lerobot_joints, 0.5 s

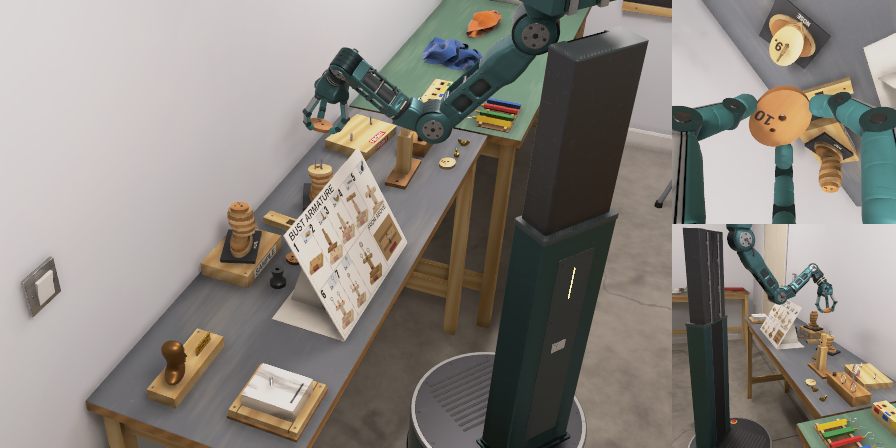R joints -49 32 96 -41 -98 -117, 477 341 270, 20 18 -96, -89 44 -10, 53, tips 0 -36 152, 29 17 152, -30 17 152. Torso joints 826. Base. Camera -1311 1330 1409, 70 -41 -58, -50 -87 0
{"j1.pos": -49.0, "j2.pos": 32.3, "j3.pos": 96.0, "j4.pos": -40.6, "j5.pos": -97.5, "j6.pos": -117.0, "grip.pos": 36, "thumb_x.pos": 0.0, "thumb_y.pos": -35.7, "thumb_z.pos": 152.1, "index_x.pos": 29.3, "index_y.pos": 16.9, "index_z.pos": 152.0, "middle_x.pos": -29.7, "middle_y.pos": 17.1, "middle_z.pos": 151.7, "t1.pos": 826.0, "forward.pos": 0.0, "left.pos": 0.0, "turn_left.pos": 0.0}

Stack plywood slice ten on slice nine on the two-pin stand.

{"j1.pos": -45.1, "j2.pos": 39.4, "j3.pos": 63.8, "j4.pos": -37.6, "j5.pos": -87.3, "j6.pos": -113.1, "grip.pos": 26, "thumb_x.pos": 0.0, "thumb_y.pos": -25.5, "thumb_z.pos": 149.3, "index_x.pos": 17.2, "index_y.pos": 10.0, "index_z.pos": 148.3, "middle_x.pos": -18.7, "middle_y.pos": 9.2, "middle_z.pos": 147.8, "t1.pos": 826.0, "forward.pos": -0.3, "left.pos": 0.0, "turn_left.pos": 0.0}
